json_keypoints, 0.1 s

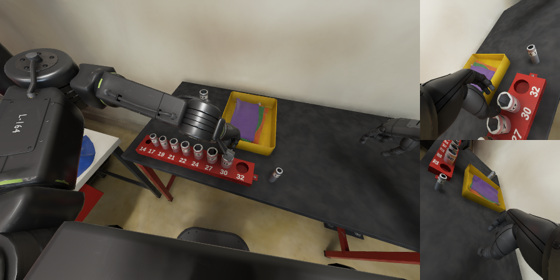R 418 -420 177, 10 -10 -99, 70 71 0, 25, tips 12 13 105, 13 66 105, 5 37 62, -8 34 56, -18 33 50. L 390 -11 130, 0 1 -100, -80 60 1, 32, tips 12 -17 104, 20 -62 105, 5 -61 105, -9 -34 55, -18 -33 50. Base. Head 8 52. Camera 127 9 502, 61 9 -79, 14 -99 0
{"right": {"points": [406.8, -408.6, 296.3, 402.6, -436.2, 177.4, 434.4, -404.0, 177.4], "thumb": [12.2, 13.2, 104.6], "index": [12.8, 65.7, 105.5], "middle": [4.8, 36.6, 62.0], "ring": [-8.4, 34.0, 55.7], "little": [-18.2, 33.4, 49.7]}, "left": {"points": [390.2, -11.6, 250.3, 369.3, 4.9, 130.4, 410.6, -26.5, 130.1], "thumb": [12.0, -17.0, 104.0], "index": [20.3, -61.6, 104.8], "middle": [5.3, -61.4, 105.2], "ring": [-8.6, -33.6, 55.2], "little": [-18.2, -33.2, 49.6]}, "base": [0.0, 0.0, 0.000], "head": [0.140, 0.907]}

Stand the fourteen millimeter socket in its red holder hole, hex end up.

{"right": {"points": [406.8, -408.6, 296.2, 402.6, -436.0, 177.3, 434.3, -404.0, 177.4], "thumb": [12.3, 13.7, 104.6], "index": [12.8, 65.4, 105.5], "middle": [4.8, 36.7, 62.0], "ring": [-8.4, 33.9, 55.1], "little": [-18.0, 33.4, 49.8]}, "left": {"points": [380.8, -59.7, 250.7, 361.0, -43.2, 130.6, 402.2, -76.1, 130.8], "thumb": [12.1, -16.8, 104.0], "index": [20.3, -61.7, 104.8], "middle": [5.3, -62.4, 105.1], "ring": [-8.7, -33.8, 54.5], "little": [-17.9, -33.2, 49.8]}, "base": [0.0, 0.1, 0.000], "head": [0.141, 0.907]}
